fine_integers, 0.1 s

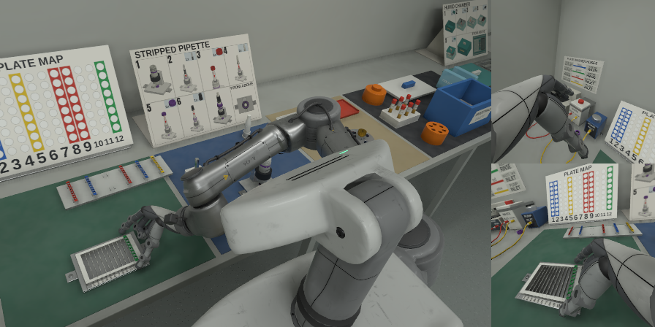R 494 107 29, -2 69 -72, 100 -1 -3, 64, tips 10 -4 134, 16 106 136, 7 47 79, -11 43 70. L 476 394 390, 77 -14 -62, -40 -86 -31, 104, tips 9 10 133, 25 -112 135, 6 -113 135, -11 -113 131. Base. Camera -60 221 765, 61 -45 -65, -51 -85 11
49410,10740,2896,-17803,-17469,-6900,6446,964,-424,13370,1625,10604,13561,658,4679,7924,-1063,4308,7042,47569,39393,39016,-26236,7869,-13162,10370,877,988,13310,2492,-11248,13484,646,-11253,13532,-1140,-11325,13128,0,0,0

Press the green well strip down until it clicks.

49462,10761,3531,-17935,-17541,-6676,6449,952,-483,13364,1632,10597,13565,659,4678,8013,-1064,4316,7086,47572,39380,39016,-26225,7871,-13162,10370,877,986,13311,2493,-11248,13484,646,-11251,13532,-1141,-11325,13128,-9,0,0
